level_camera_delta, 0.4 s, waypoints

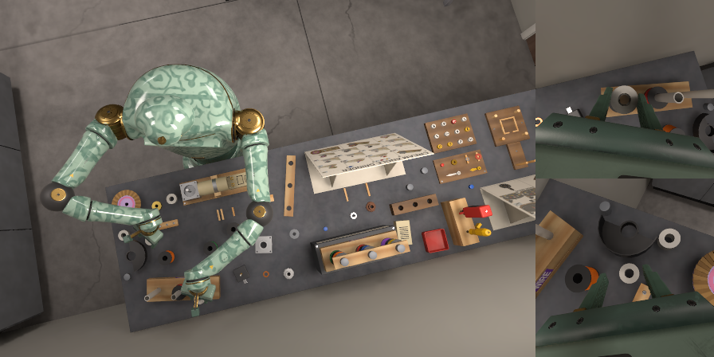R -487 1332 -92, -33 85 -42, -78 1 63, 61. L -247 1234 -300, -13 85 -51, -97 0 25, 43. Base. Camera 1405, 1 99 12, 100 -1 0

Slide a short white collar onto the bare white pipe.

R497514498 L501520503500500499490 B500500500
